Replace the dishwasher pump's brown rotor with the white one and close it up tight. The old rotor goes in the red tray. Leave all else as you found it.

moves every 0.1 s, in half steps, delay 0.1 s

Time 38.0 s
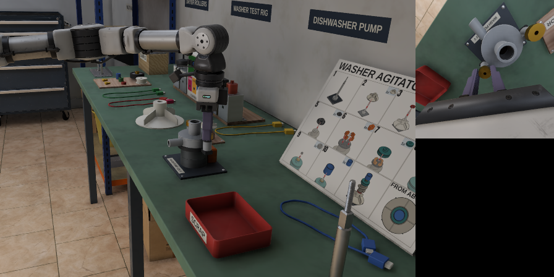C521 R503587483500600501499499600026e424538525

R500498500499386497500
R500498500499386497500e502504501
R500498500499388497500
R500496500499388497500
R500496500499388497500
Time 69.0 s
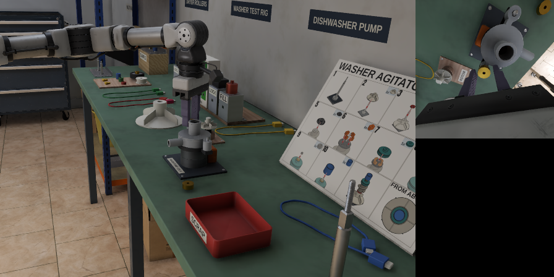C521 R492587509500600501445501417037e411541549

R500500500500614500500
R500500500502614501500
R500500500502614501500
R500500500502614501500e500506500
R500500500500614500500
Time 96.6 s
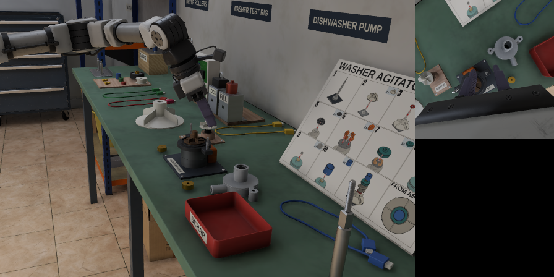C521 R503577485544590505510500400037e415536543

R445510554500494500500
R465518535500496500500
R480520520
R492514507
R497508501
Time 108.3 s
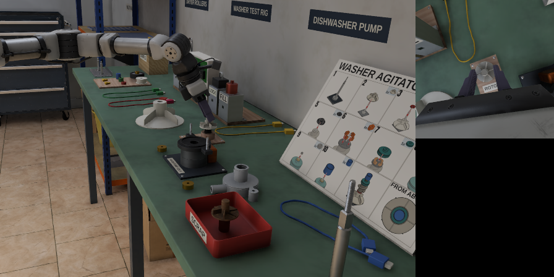C521 R505594542543590512527500404038e395547566

R500504500
hold
R500500500500500500462
R500500500
hold
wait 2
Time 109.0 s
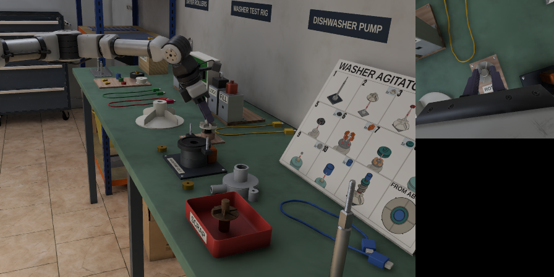C521 R505595542543590512527500404018e395548566

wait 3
R500496500
R500490500
R500478500
R500468500
R500456500
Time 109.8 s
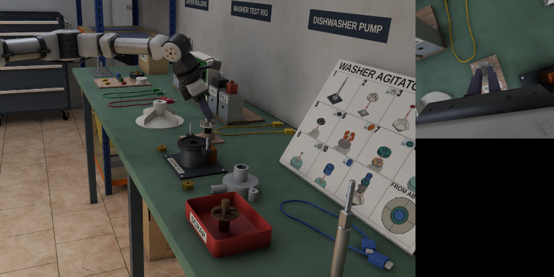C521 R505593542543590512527500404014e395547566

R499448497
R499440488500502500500
R495436476500504500500
R492438455500504500500
R486446434500506500500
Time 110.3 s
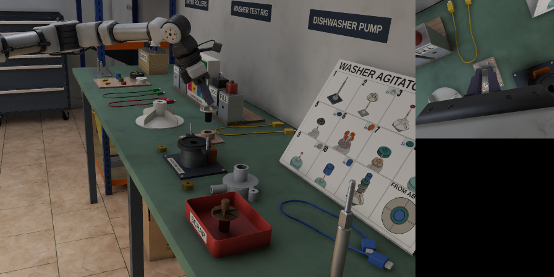C521 R505580540543590511525500403014e395540565

R483456411500508500500
R482466400499506502500
R480476392499506502500
R478486394500506500500
R479500396500508500500
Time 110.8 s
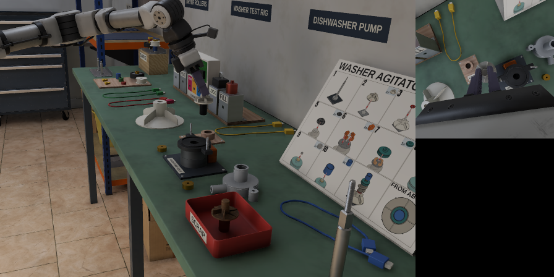C521 R500569518543590509520500402014e400533560

R481516406500508500500
R485532425
R490542449500504500500
R494542473
R497534488
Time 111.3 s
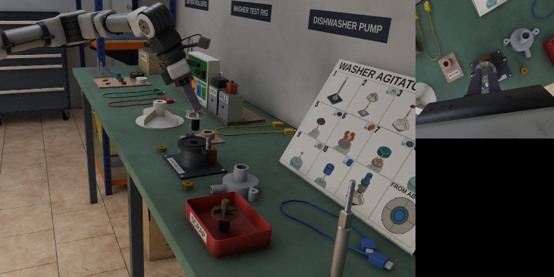C521 R496574496543590507515501401014e405533554

R499520497
R500506500
hold
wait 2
R500502500
R500504500
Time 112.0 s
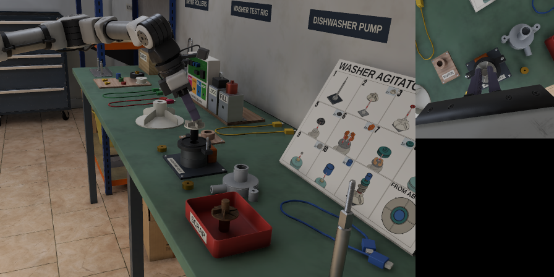C521 R495579495543590507515501401014e406535554

R502510501
R501514503
R499516502
R500518500
R502520501
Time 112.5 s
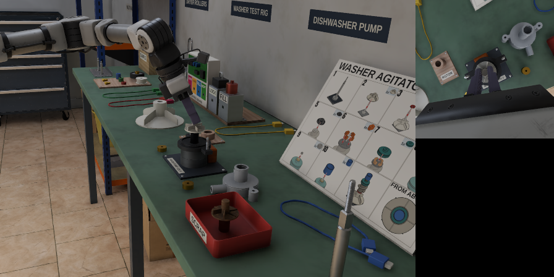C521 R496582495543590507515500401014e406537555

R502522501
R502516501
hold
hold
hold
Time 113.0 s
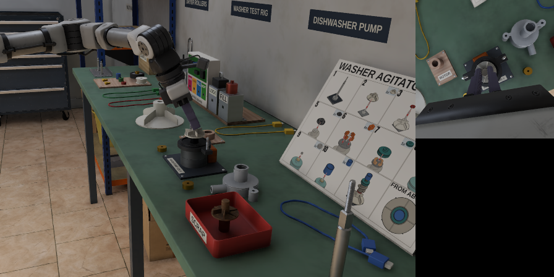C521 R496585495543590507515501401014e406538555

R500508500
R500512500
R500520500
R502526501
R502528501
R502526501
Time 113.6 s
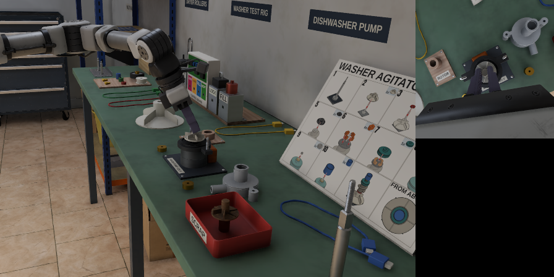C521 R496588495543590507515500401014e406540555

R502522501
R504524502
R504526502
hold
hold
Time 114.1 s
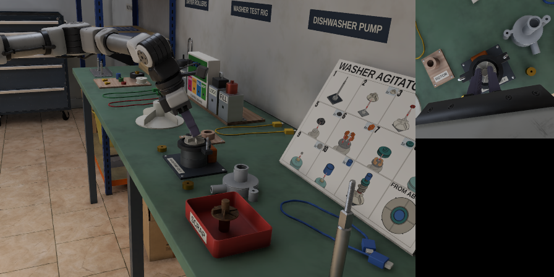C521 R496590495544590507515500401014e406541555

R504522500
R503518499
R502510501
R500504500499500502521
R500502500
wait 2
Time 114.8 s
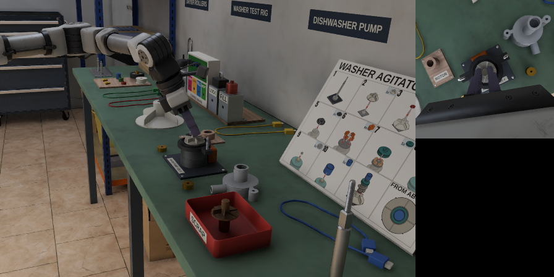C521 R496590495543590506515500401014e406541555

hold
hold
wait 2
R500494500
R500486500
R503474499
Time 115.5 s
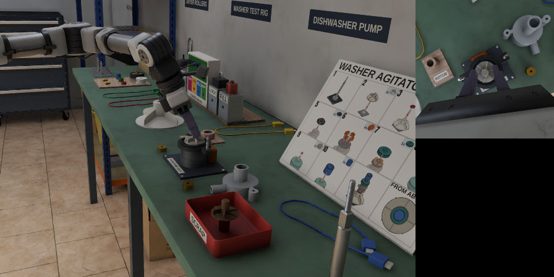C521 R496589495543590506515500401035e406541555

R505464494500502500520
R515460481500504500500
R526462466500506500500
R541474448502508501500
R551486435502510501500
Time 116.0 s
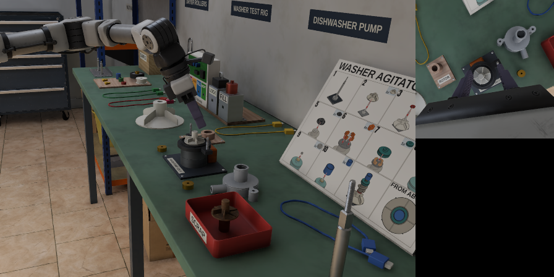C521 R500580490543590505511500401055e409537551

R560498426500510500500
R562506425500510500500
R560518426500510500500
R553530432500510500500
R542540446501508498500
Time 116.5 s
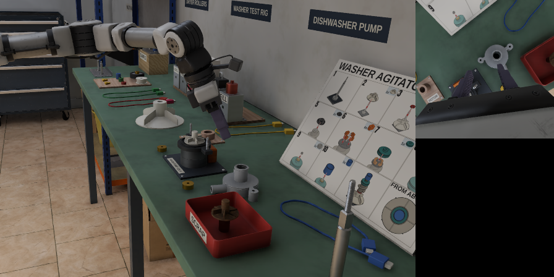C521 R515581471542591501502500400055e421537532

R532542462501506498500
R520538476
R510530487498502499500
R504518495
hold
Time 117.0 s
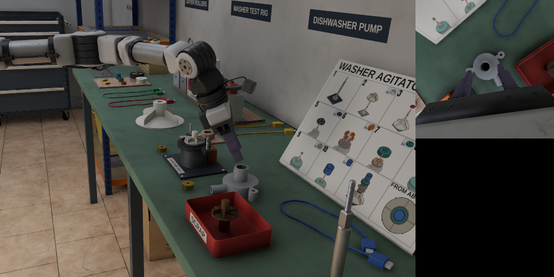C521 R521590464543590499498500400055e425542521

R500500500
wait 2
R504506502
R506514501
R512526499
R515534500
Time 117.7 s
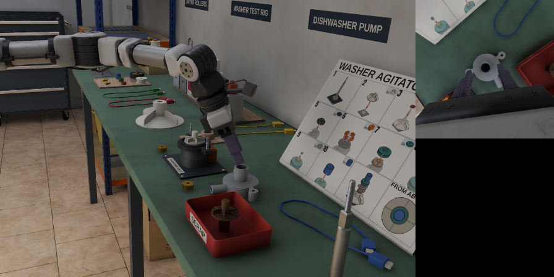C521 R522592464543590499498500400055e425543520

R513540499
R509540500
R503534499
R502526501
R500516500
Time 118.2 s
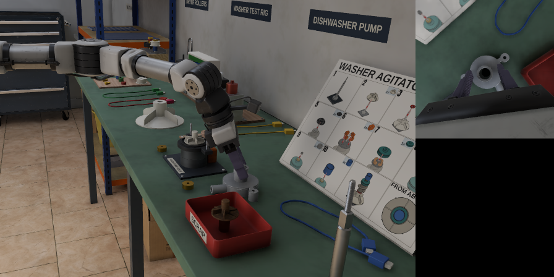C521 R524601464543590499498500400055e426548518

hold
hold
R500498500500500500460
R500498500500500500460
R500500500500500500460
R500500500500500500460
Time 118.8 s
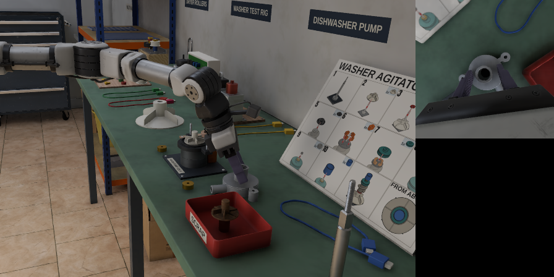C521 R524603464543590499498500400046e426549518

R500500500500500500461
hold
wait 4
R500494500
R500484500
R499466502
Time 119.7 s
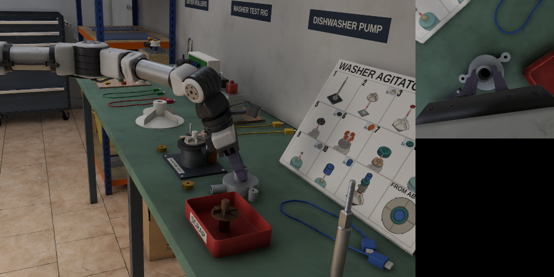C521 R524602464543590499498500400031e426549518

R498450504
R496428505500496500500
R493414506500494500500
R488408512500494500500
R481414522500494500500
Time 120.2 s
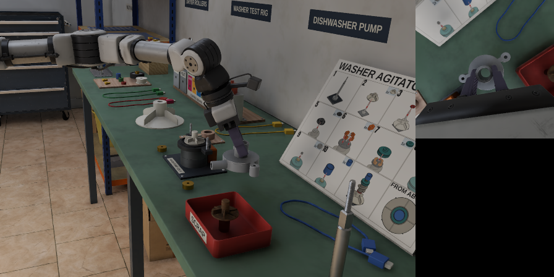C521 R523586465543590500501500400031e426541519

R468430536500492500500
R455452552500490500500e480480559
R443474564500492500500
R436490574499492502500
R432500579499492502500
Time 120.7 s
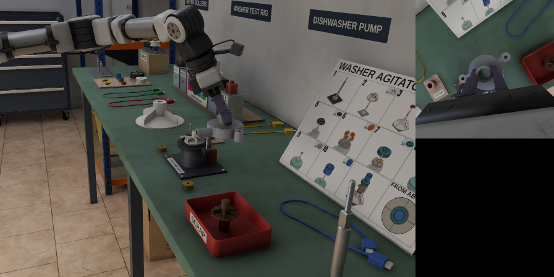C521 R512572477543590504508500400031e421534531

R431502576500492500500
R439510567500492500500
R452516553
R469520534499496502500
R483520519
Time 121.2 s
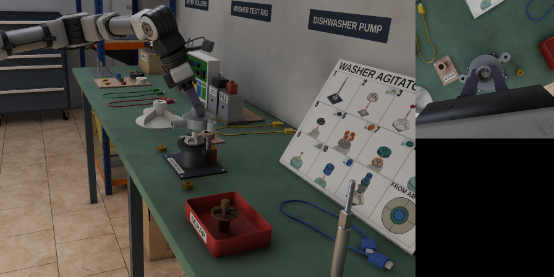C521 R497575494543590506514500401031e408534552

R492514507
hold
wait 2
R500502500
R500504500
R500510500
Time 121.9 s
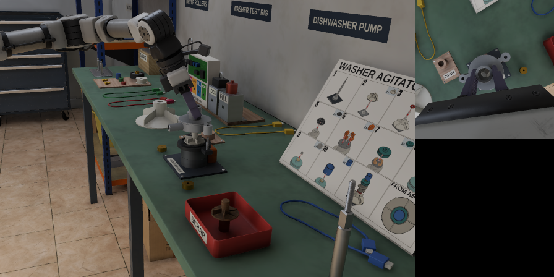C521 R496577495542590506515500401031e406535554

R500512500
R500514500
R500514500
hold
R500504500500500500500
